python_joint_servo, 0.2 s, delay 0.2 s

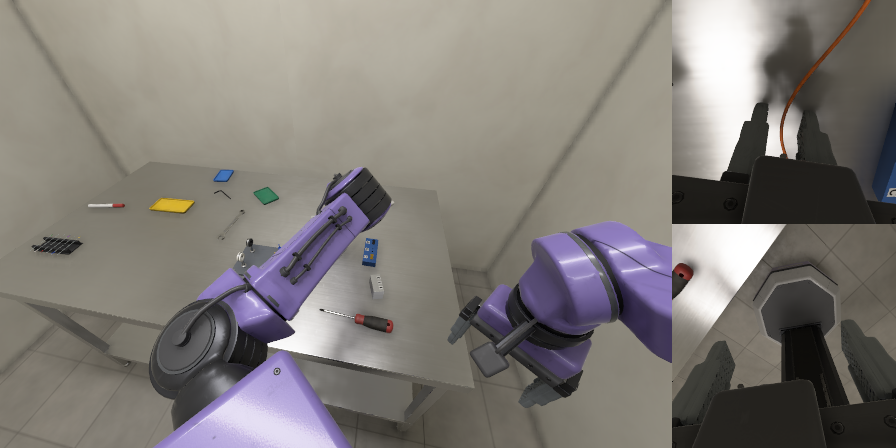R joints 153 7 57 108 129 76 -135, 358 23 268, 0 0 -100, 0 -100 0, 94. L joints 105 7 -45 70 72 -64 -17, 517 533 12, 0 0 -100, 42 -91 0, 28. Torso joints 731. Base. Camera 103 63 653, 48 57 -67, 77 -64 0
right.servo_j([2.668, 0.122, 0.986, 1.889, 2.260, 1.328, -2.364])
right.gripper.move(0.094)
left.servo_j([1.830, 0.120, -0.786, 1.225, 1.250, -1.116, -0.296])
left.gripper.move(0.028)
torso.move(0.731)
base.move(0.000, 0.000, 0.000)

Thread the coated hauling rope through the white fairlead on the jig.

right.servo_j([2.667, 0.120, 0.986, 1.886, 2.260, 1.330, -2.365])
left.servo_j([1.829, 0.121, -0.785, 1.224, 1.250, -1.116, -0.297])
left.gripper.move(0.001)
